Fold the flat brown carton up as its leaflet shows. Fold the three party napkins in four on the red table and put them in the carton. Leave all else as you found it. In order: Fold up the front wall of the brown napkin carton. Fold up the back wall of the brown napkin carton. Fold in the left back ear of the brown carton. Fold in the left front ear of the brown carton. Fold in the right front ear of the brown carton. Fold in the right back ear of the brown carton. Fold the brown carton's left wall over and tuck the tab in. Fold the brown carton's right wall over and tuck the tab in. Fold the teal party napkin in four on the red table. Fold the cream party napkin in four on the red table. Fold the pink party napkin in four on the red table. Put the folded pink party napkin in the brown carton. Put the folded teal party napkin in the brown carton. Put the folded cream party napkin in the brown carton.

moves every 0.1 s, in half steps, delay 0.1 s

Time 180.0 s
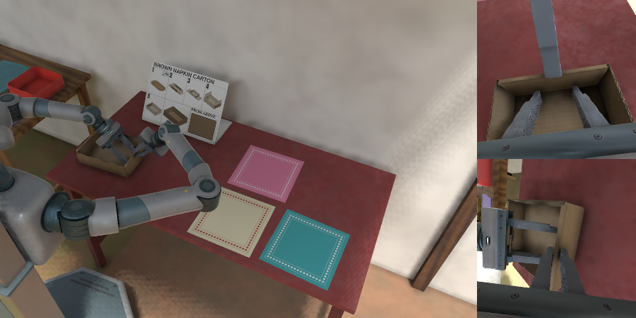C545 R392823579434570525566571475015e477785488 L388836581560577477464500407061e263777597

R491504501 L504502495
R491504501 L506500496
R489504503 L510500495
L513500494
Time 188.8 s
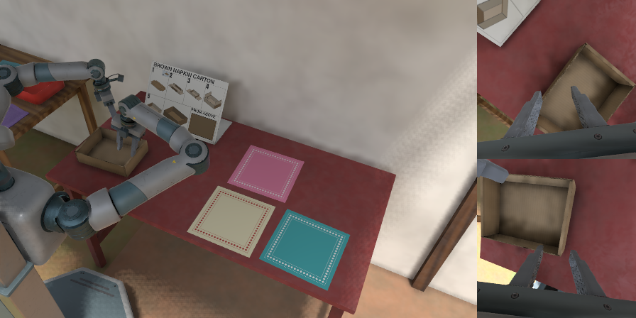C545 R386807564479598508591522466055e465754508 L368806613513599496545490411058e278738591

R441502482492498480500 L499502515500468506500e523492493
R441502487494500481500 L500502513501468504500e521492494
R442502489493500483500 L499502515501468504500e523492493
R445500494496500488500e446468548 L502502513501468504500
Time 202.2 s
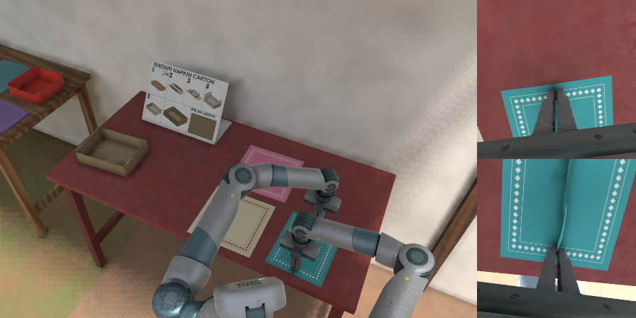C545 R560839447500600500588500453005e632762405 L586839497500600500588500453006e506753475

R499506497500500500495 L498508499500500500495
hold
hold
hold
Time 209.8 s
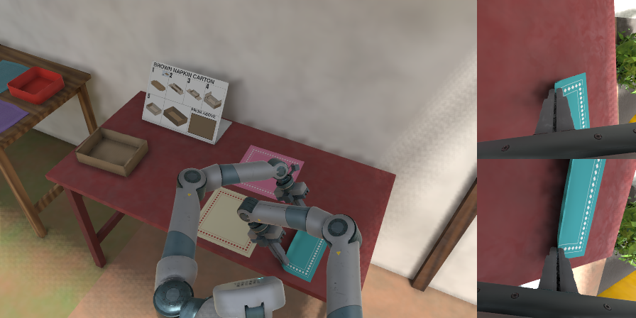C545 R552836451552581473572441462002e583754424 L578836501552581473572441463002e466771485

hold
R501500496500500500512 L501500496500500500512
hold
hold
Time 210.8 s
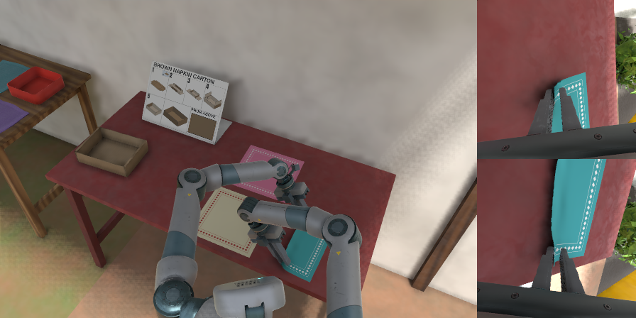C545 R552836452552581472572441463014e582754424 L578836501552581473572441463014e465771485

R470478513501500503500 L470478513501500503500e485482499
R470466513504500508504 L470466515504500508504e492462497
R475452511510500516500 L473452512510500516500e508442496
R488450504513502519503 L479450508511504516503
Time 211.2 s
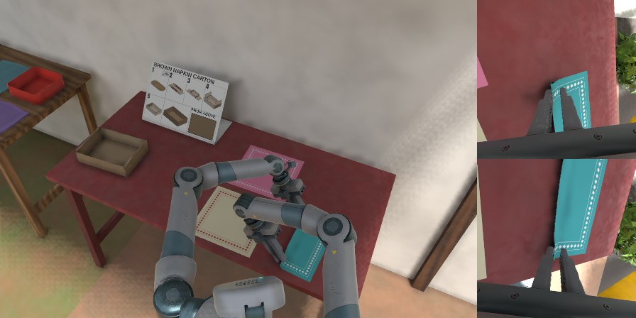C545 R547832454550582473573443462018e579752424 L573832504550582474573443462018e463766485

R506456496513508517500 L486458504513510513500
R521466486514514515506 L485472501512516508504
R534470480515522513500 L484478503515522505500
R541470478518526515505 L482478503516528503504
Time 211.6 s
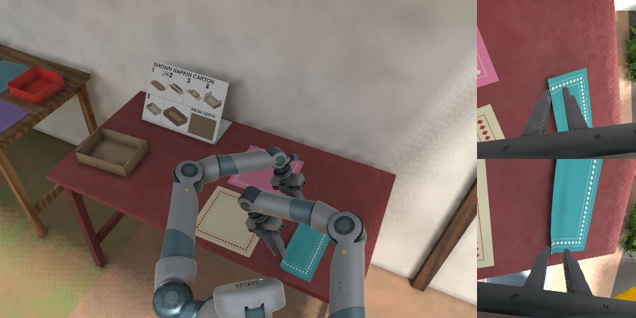C545 R548825454541588478576453454027e590746421 L570826505543587477574451454025e464761485

R546470475518530515500e592462465 L481476500518530502500
R545470477520530515505 L482478498516530501504
R545474479518530515500 L482478498518530502500
R542478480518530515505 L482482496518530504504
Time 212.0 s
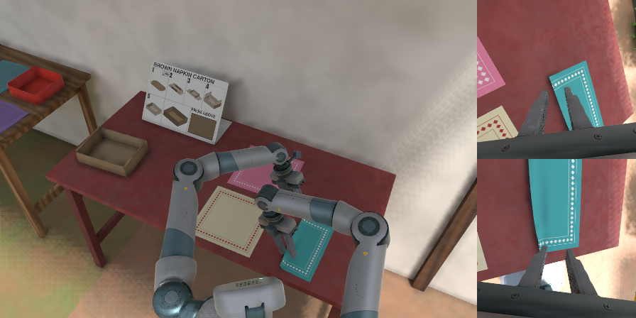C545 R554821451532593481571464440037e601741416 L568822505539589478567456440033e464759484

R541484484518530515500 L484484497518532504500
R540488486519530513503 L487486496516532501504
R540494486516532514500 L487488494516532501500
R540498488515534513500 L488492492516530501504
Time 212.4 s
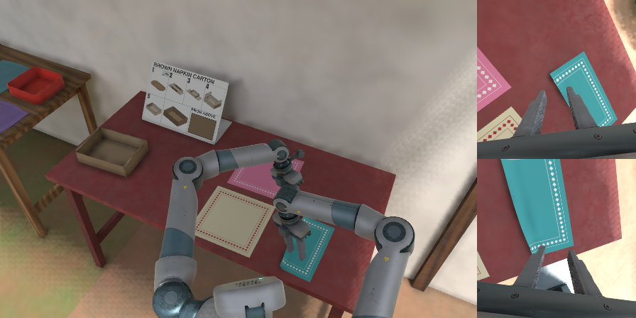C545 R561817448521597488561478424045e618738408 L565819505534592481554464424041e463756484

R540502488511534512500 L489496490516530501500
R540502488508534513503 L489498488516530501500
R542504489508534513500 L492500487515532501500e503492499
R541502490508536513500 L492500485512532502503e507490498
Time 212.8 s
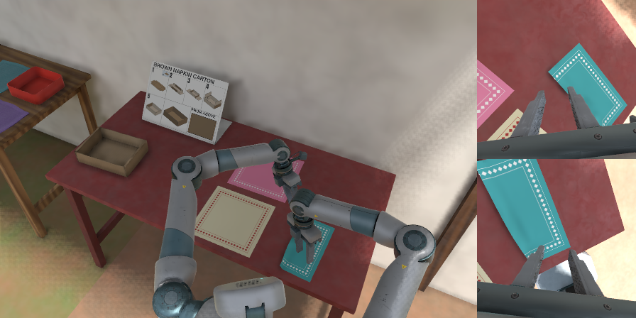C545 R568817447511599491547487412048e629738401 L563818504531594484540472413045e462755484

R543502491509536511500 L493502483512534502500
R542502493507536511503 L494502481512534502500
R541502497506536513500 L492502480513534500500
R538504500506536513500 L494502479511532499503
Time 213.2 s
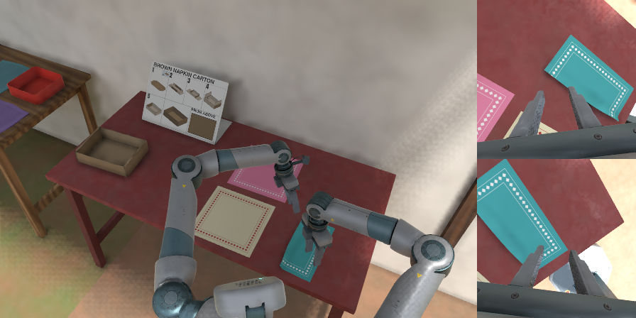C545 R575817446503600494528494404051e638740394 L562819501527595485523478405048e463754484

R537504502508534513500 L494502479511532499500
R534504505509534511503e540508461 L496502475511534499500
R533504509509534511500e535506463 L494502475513534500500
R529504514508536513500 L494504473513534500504
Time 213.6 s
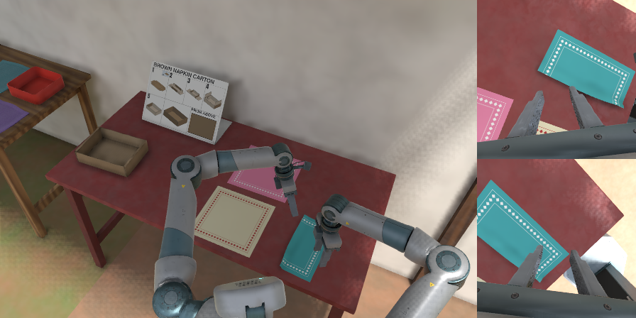C545 R581818446495600499509499400054e645741387 L561819498525596486504485401051e462754484

R526504517508536513500 L493504470513532500500
R520506521506536513500 L496504469511532499500
R516508527505536510500 L496504469511534499500e503492499
R509516537501536509503 L498510461510534501500
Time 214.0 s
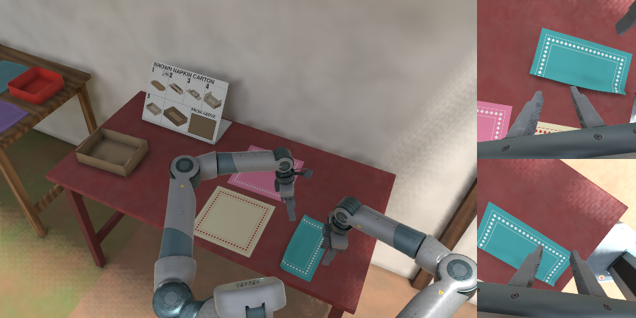C545 R585819450488599505489503401054e649743383 L560819494523597488486491401055e461754484

R504524546499536508500 L503518453510534501500
R499534554499536510500 L511528441510534501500
R494540563499538510500 L519538430508534501500
R491540560499534508500 L521540429508530501500
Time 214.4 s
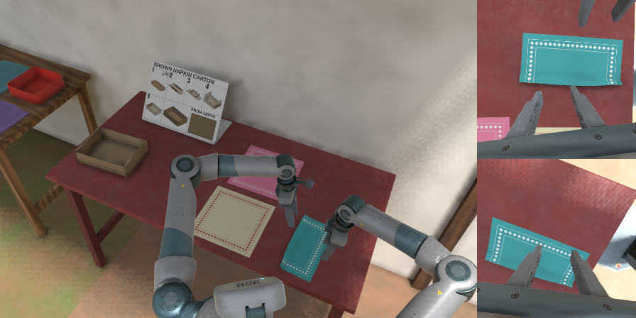C545 R585821456485599507471502404057e648746385 L560821488520597490469496405055e462754484

R491534552500528506500 L520536439506524500500
R492522535501518504500 L514524456504518499500
R496512518501510503500 L508514475
hold
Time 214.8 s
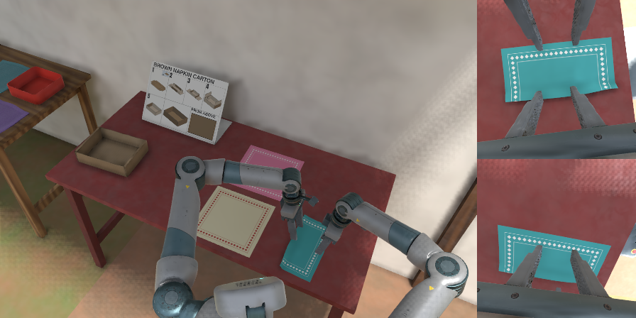C545 R584827465482598508455499411057e645751390 L564827478519598491455500411055e466756484

hold
hold
R501514498500500500497 L499514497500500500497
R501526498500502500494 L501526498500500500495
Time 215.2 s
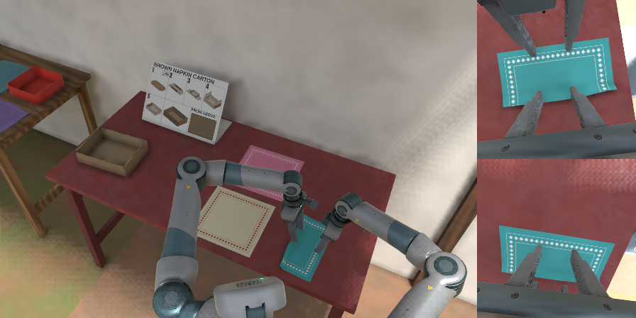C545 R584828466481598509454500411056e645751391 L564828477519598490453500412055e467756484

R503536499 L501536498
R503540499500502500497 L500538500
R503540497e501514504 L500540500e508514501
R503536497503500499500 L499538497
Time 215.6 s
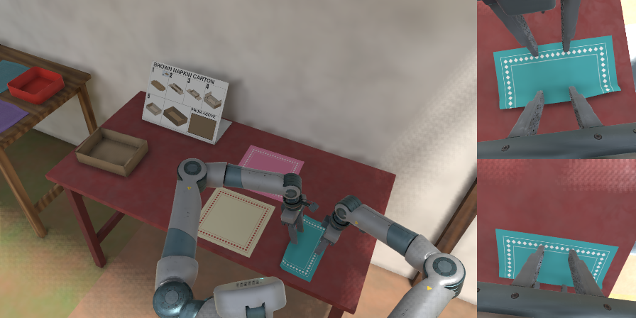C545 R584832466482598509453499412048e645754391 L564832477519598490453500412050e467759484

R501526496 L501526498
L499514497500500500497
L501506498500500500497
hold
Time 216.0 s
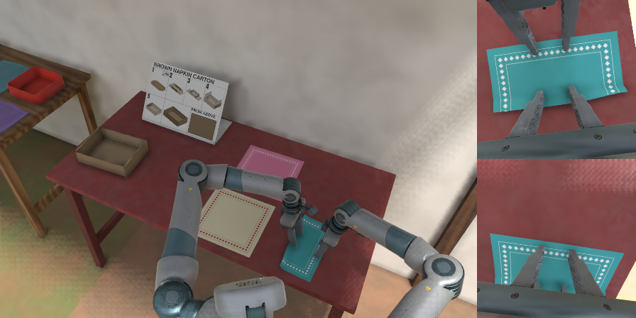C545 R585837466482598510453500412048e646755391 L564837477519598490453500412047e467761485

hold
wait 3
R499504497 L499504497
R499508497 L499508497
R499510497 L499514496
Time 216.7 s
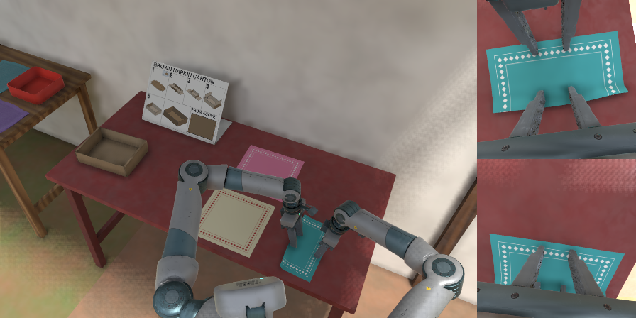C545 R585838466482598510453500412048e646755391 L564838477519598490453500412047e467761485

R498510499 L499514496
R498510499 L501512496
R498508499 L501512496
R499510497
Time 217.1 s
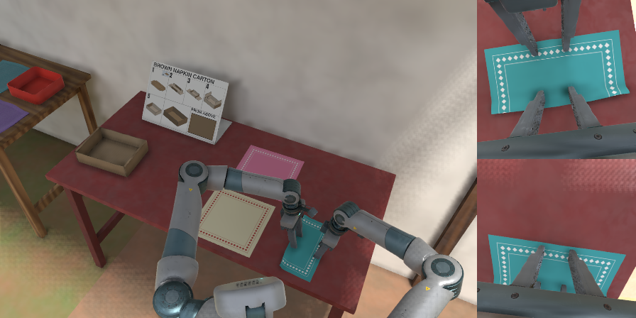C545 R585838466482598510453500412048e645756392 L564839476519598490453500412047e468761485

L501510496
R499508497
L501508498
R499508497500500500490 L501508498500500500490
R499506497500500500490 L501508498500500500490
L499508496500500500490
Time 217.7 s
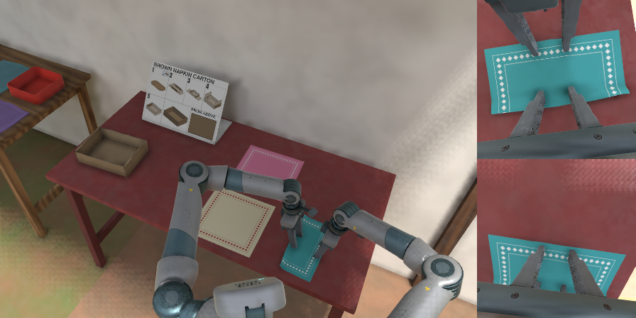C545 R584838466482598510453500412038e645756392 L564839477518598490453500412037e468762485

R500508500500500500503 L499508497500500500503
R500508500500500500494 L499508497500500500495
R499506497500500500490
hold
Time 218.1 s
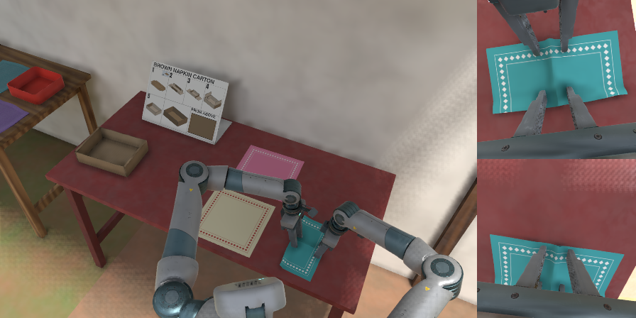C545 R585838466482598510453500412039e645756392 L564839476518598490453500412033e468762485

R499508497500500500503
R501508498500500500495 L499510497500500500492
hold
L499508497
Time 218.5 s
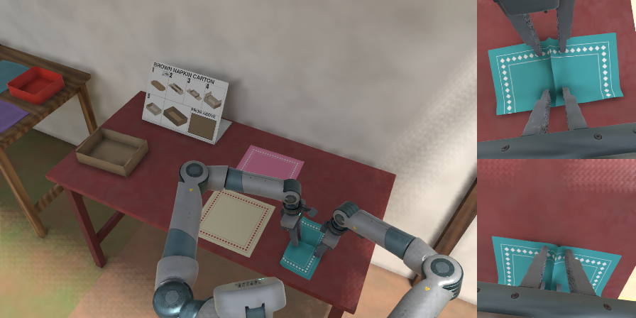C545 R584838466482598510453500412026e645756392 L564839476518598490453500412025e468762485

hold
R501506498500500500492 L501510498500500500494
hold
R498508499
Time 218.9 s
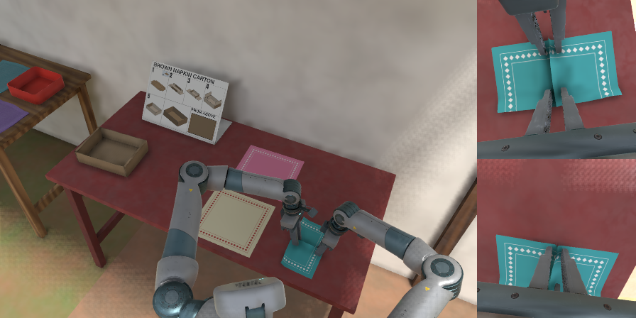C545 R584838466482598510453500412019e645756392 L564839476518598490453500412019e468762485

L499508497
R500508500500500500493 L499508497500500500492
hold
R501508498
L501510498
R501508498500500500496 L501510498500500500497
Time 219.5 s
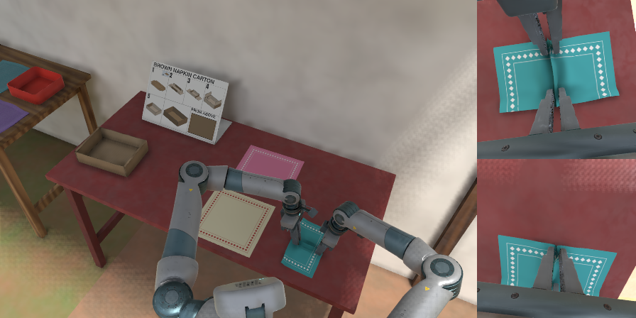C545 R584838466482598510453500412012e645756392 L564839476519598491453500411011e468762485

L501508498499500502504
R501508498500500500503
hold
R501508498500500500495 L499510497500500500495
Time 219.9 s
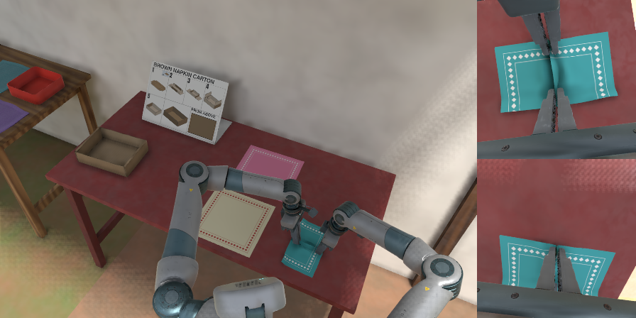C545 R584838466482598510453500412007e645756392 L565839476518598490454500411005e468762485

hold
hold
L499508497
hold
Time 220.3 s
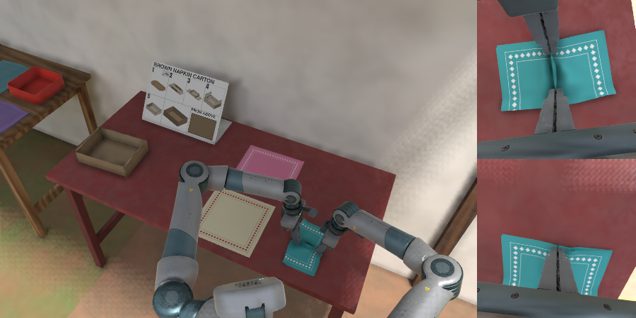C545 R584838466482598510453500412002e645756392 L565839476518598491454500411002e468762485

L499510497
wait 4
R501492498 L500494500
R502476501 L501478503
R504454506499500502500 L504456506
R505438510 L505438510
R508430513 L508430515500502500500
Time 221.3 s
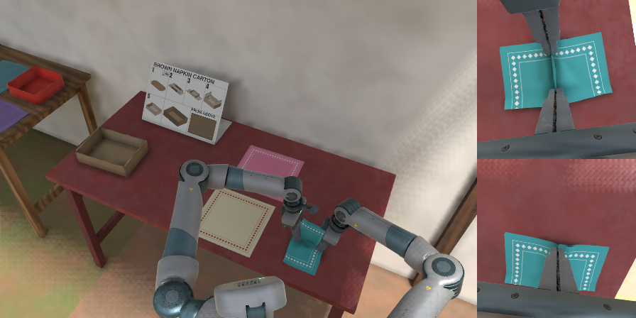C545 R585833467481598510453500412002e645753391 L565833478518598490454500411002e468759484

R512430521 L510430520
R515432526 L514432528e517464493
R518436533 L517434531
R520438536 L520436536
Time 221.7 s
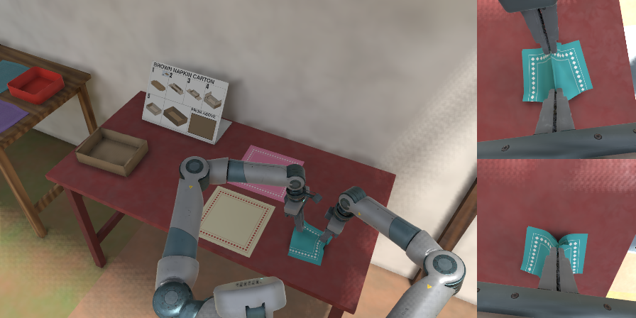C545 R587821471481598509453499412002e643749392 L567822482518598490453499412002e470754483

R523442539 L521442539
R523448544 L523448544
R527452547 L526454549
R529458552 L529458554
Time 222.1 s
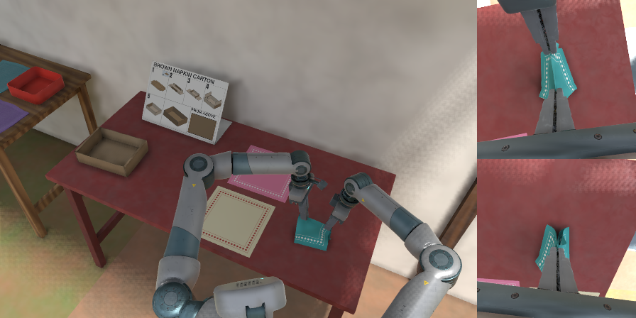C545 R591812478481598509453499412002e640746395 L571813489518598490453499412002e475750482

R530462554 L529462554
R527472547 L524472548e546486490
R520480536 L519480538
R512490521 L511488523
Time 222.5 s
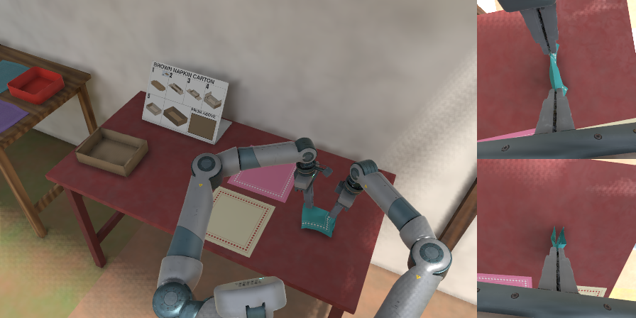C545 R596807487481598509453499412002e635746399 L575807497518598489453499412002e481748481

hold
hold
R501500498
hold
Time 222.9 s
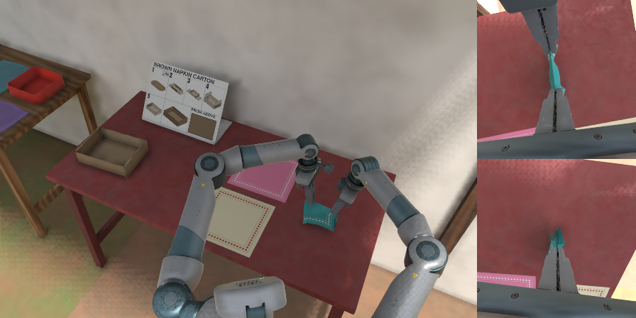C545 R596806488481598509453500412002e634745400 L576806499518598490453500412002e483748481

hold
hold
hold
L498502499
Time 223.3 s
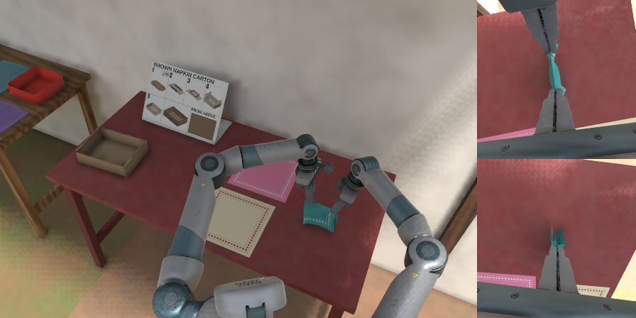C545 R596806488481598509453500412002e634745400 L576807499518598490453500412002e483748481

hold
hold
hold
hold
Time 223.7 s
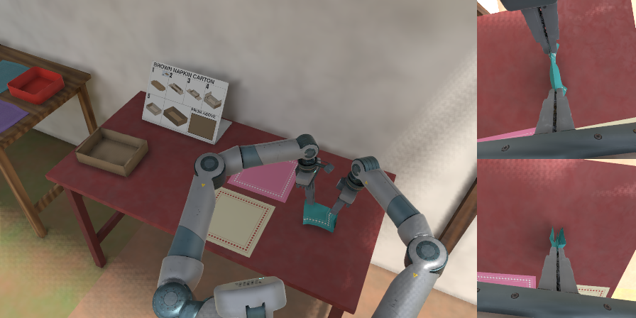C545 R596806488481598509453500412002e634745400 L576807499518598490453500412002e483748481

hold
hold
R499502497 L497502497
R496508492505500497500 L494508492505500497500
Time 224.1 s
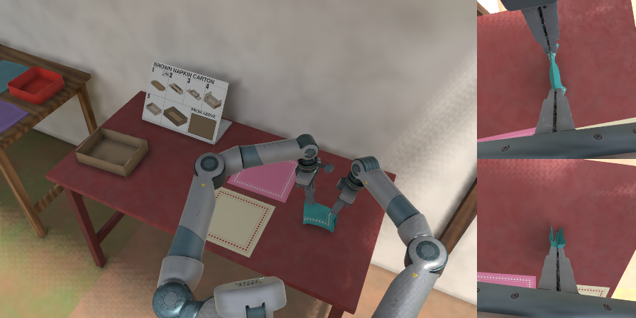C545 R596806488481598509453500412002e634745400 L576807499518598490453500412002e483748481

R492514485508500494500e513490485 L492514485508500496500
R489522475513500492500 L489522477513500494500
R487526470516500490500 L485526470515500492500
R484532465518500491500 L482530465518500491500
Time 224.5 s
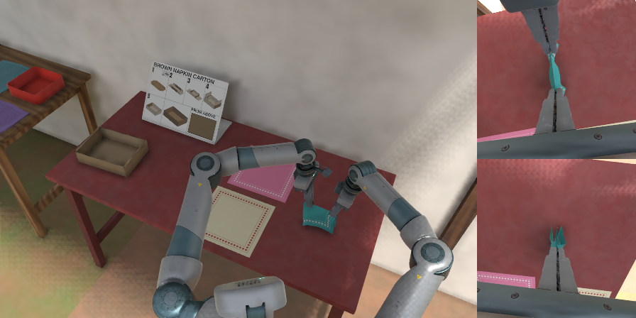C545 R595808486484598514453505412002e636744397 L575809497520598494453505412002e479748481

R482532465518500491500 L480532464518500489500
R481534462518500491500 L481534462518500489500
R480534460518500491500 L479534461518500491500
R480534460518500491500 L480536460518500491500
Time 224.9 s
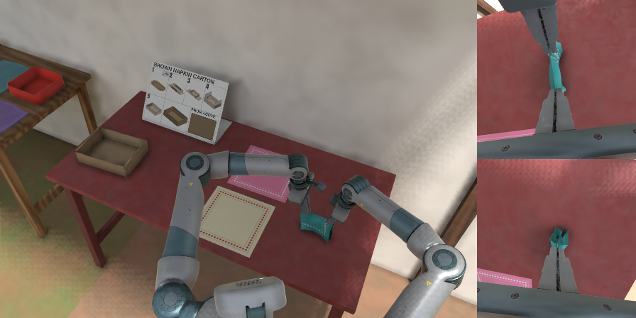C545 R592814480490596526454518413002e643743390 L572815491527596506454518413002e469749483

R480536460518500491500 L479534461518500491500
R480536460518500491500 L480536460518500491500
R480536460518500491500 L479536461518500491500e472504501
R480534460518498491500 L479536461518500491500e477504501
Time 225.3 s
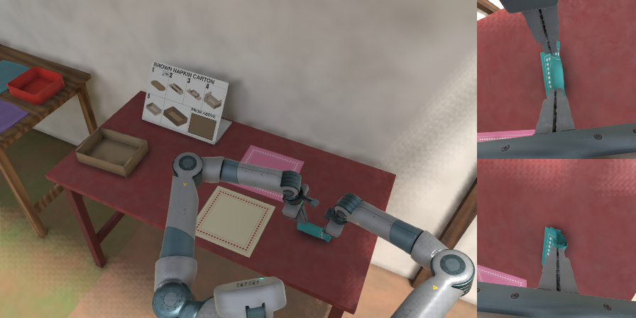C545 R589820474495593535455530416002e646742386 L568821484532594516455529415002e463750483

R481534462518498491500 L479534461518500491500
R481536462518500491500 L479536461518500491500
R482536465518500491500 L481536462518500491500
R482536465518500489500 L482538465518500489500
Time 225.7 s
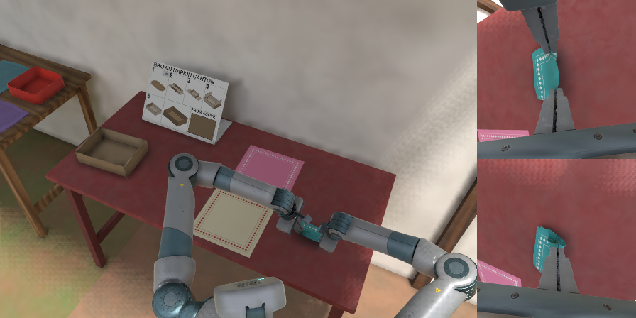C545 R586826468500589545457540419002e648743385 L565826479536590525457540419002e460752483

R482536465518500489500e503514505 L482536467518500489500
R480536464518500489500e499518510 L482534465520500490500
R481536462520500490500e498526512 L480534464520500490500
R481534462520500490500 L481534462520500490500
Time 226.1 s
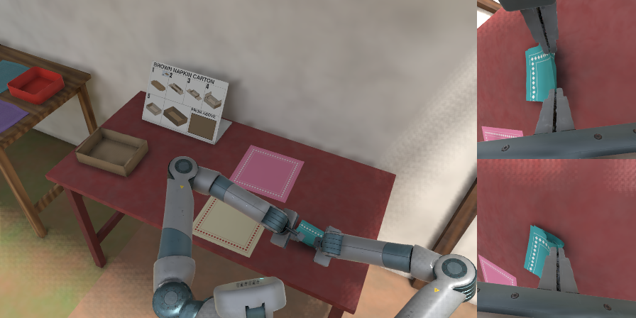C545 R583831463504585553459550423002e648745385 L563831474541585533460550423002e459756484

R481530462520500490500 L481532462518500491500
R483526467515500492500 L483526467515500492500
R485518474513500494500 L485520474513500494500
R491512482
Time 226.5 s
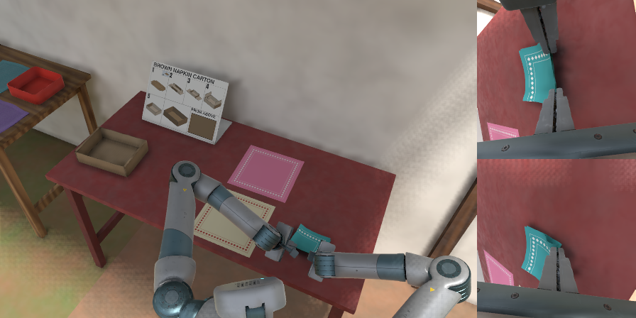C545 R580836457509578562462560429002e648752388 L560836468546578542463560429002e461763485

L495506490
hold
R501502498
hold
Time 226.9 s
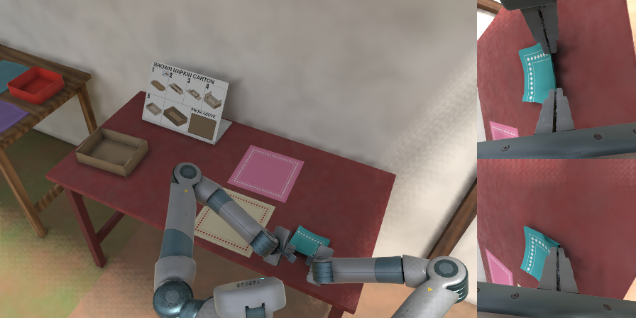C545 R579836456509577563463561430002e647754389 L559837467546577543463561430002e461764485

hold
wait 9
R501500498500500500512 L499502497500500500512
hold
L497504495
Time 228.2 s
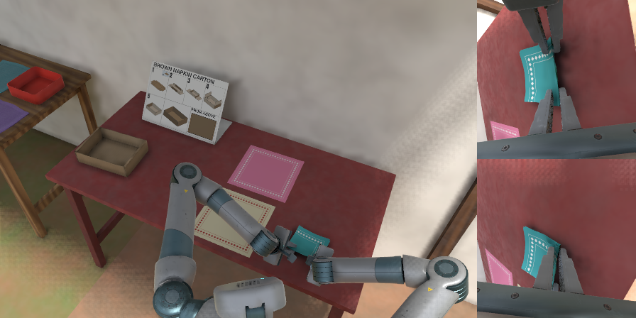C545 R580836456509577563463561430014e648753389 L559836467547577543463561430014e461764485

R499502497
hold
R497500495 L496504492
R495498490 L495500490
R492494485497500501500 L491498482497500503500
R488488479495500503500 L489490477494500504500
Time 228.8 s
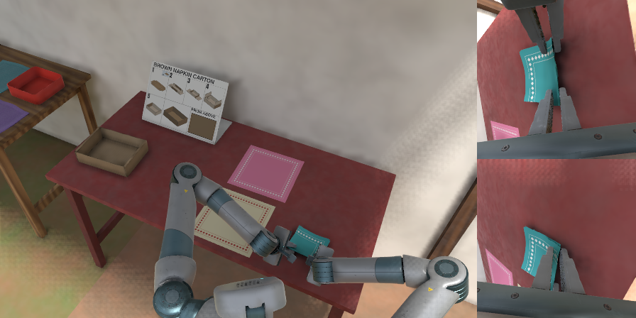C545 R579836456509577563463561430014e647753389 L559836467547577543463561430014e461764485

R485480474490500505500e499466491 L486480472490500505500
R486472472485500508503e501452484 L486470472485500508503
R490462472480500510500 L485462476479500512500
R497454476472500514507 L484454484474500515509e477432488
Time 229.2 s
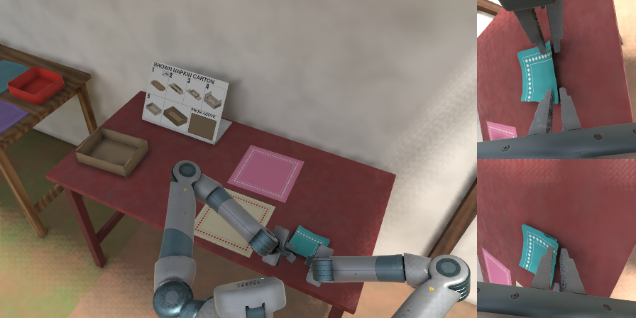C545 R577832452507581558461556427017e647747387 L557833463544581539461556427017e460759484

R504446482467500517500 L486446491467500517500
R509444492464500520512 L487444500465500518512
R513446498463500522500 L491446510462500519500
R518452504466500520508 L494454517465500518508
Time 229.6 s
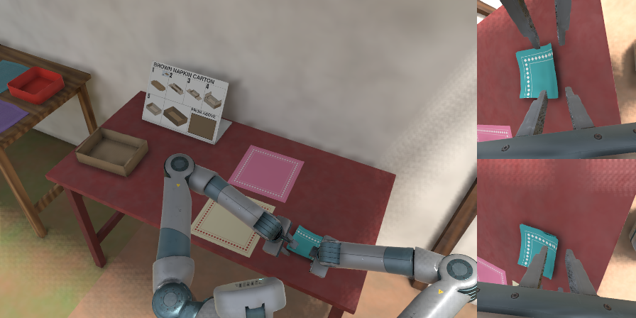C545 R578824450499591542457538418036e649738380 L554824462536590524457538418037e455749482

R519464506471500518500e505486485 L498464520468500515500
R513476506479500512500 L499476515477500511500
R507488504487500506500
R502496501
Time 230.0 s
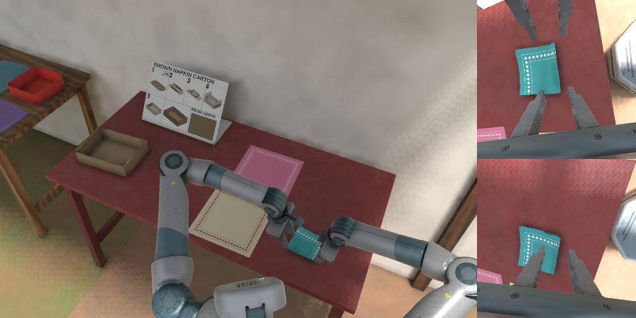C545 R581818451491596528454521414044e650736378 L554819465528596508454520413045e454746482

hold
L501500498500500500500
hold
hold
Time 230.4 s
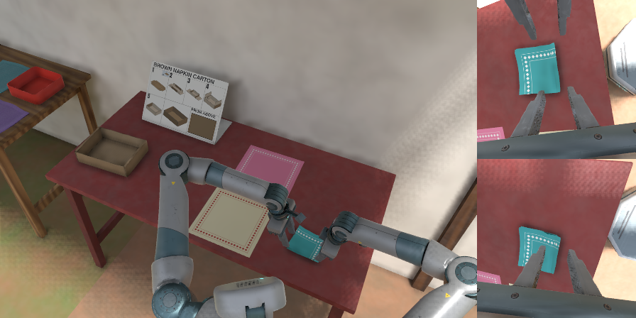C545 R581818451490596526454519413044e650736378 L554818465527596507454519413045e454746482

R500502494498496499500 L506504508495500503500
R501500490498492499500 L513506517491500508500
R503498486496486499500 L522512528485500512500
R504498482494482498503 L528516537483500513500
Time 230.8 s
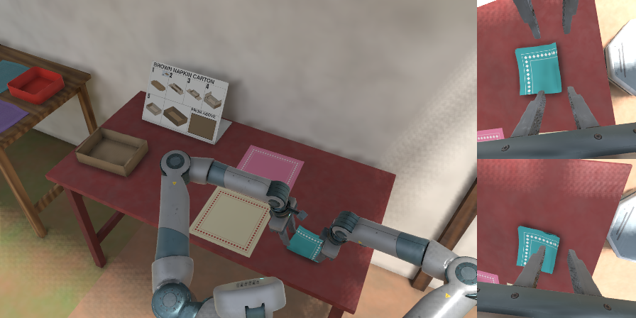C545 R581818450490596525457518411044e650737378 L556819468524597503454514413045e457747482

R505498478493478496500 L533522540480500515500
R503498478493478496500 L535526541482500515500e568516504
R503498478493478496500 L541532543491500516500
R503498478492478497500 L542538544497500514500
